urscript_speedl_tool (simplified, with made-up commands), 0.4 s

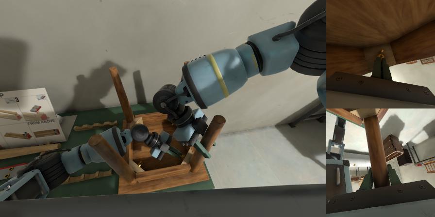R 145 360 150, 64 64 -43, 57 -1 82, 37. L 70 535 193, 81 53 -25, 52 -44 73, 3. Base. Camera 613, 0 75 66, 100 0 0

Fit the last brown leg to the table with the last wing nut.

right: speedl(in_tool([0.000, 0.000, 0.000, 0.00, 0.00, 0.00]), a=5)
right: rq_move(193)
left: speedl(in_tool([0.000, 0.001, 0.001, 0.00, -0.02, 0.02]), a=5)
left: rq_move(216)
set_base([0.000, 0.000, 0.000])
